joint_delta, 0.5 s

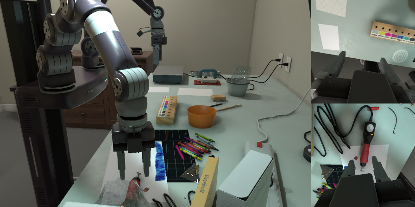R joints 43 47 5 82 0 45 29, 413 -517 74, 0 0 -100, -95 -32 0, 48. L joints 7 4 13 113 0 50 -7, 377 229 217, 0 0 -100, 0 -100 0, 94. Torso joints 617. Base. Camera 539 -1031 442, -13 93 -34, 99 13 -1

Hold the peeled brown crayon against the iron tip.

R463466520545506471312503 B500500500
